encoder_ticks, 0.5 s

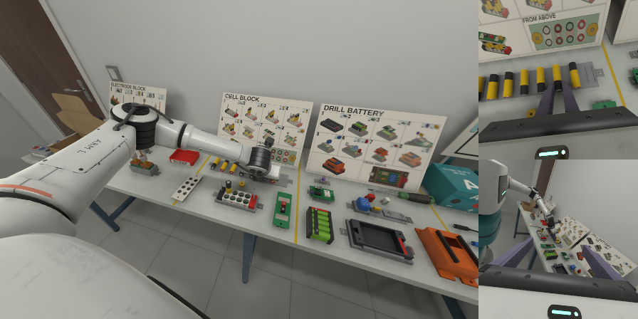R joints -19 51 65 113 -44 94 -59, 309 -356 339, 44 87 -21, 89 -38 26, 128. L joints 88 31 -110 94 -131 64 89, 610 167 25, 56 10 -82, 16 -99 0, 20. Torso joints 386. Base. Head 27 40. Camera 146 39 515, 68 35 -64, 46 -89 0
1831,2626,2791,3329,1552,3117,1373,128,3051,2403,797,3123,557,2775,3057,20,386,0,0,2048,2356,2502

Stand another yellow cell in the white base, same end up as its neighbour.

1830,2624,2790,3329,1551,3117,1370,128,3086,2410,797,3142,587,2788,3042,0,387,0,0,2048,2355,2502
